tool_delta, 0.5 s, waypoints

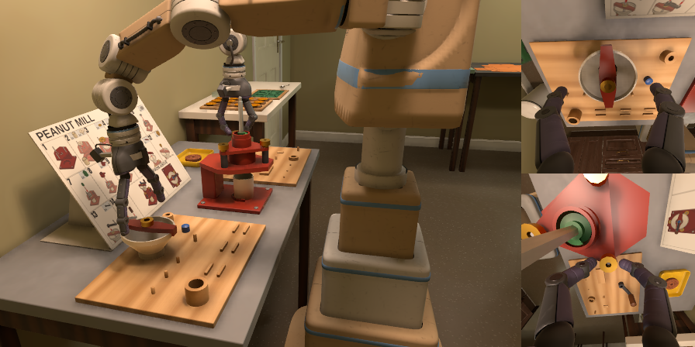R -72 294 1060, 0 100 0, -92 0 40, 33, tips 0 -25 146, 0 24 146. L -247 366 725, 10 99 -2, 25 0 97, 126, tips 0 72 146, 0 -72 147. Base. Camera 478, -1 37 93, 100 2 0

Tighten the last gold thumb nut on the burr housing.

R500500501500501501489t500507499i500495500 L500500500500500500500t500499500i500500500 B500500500
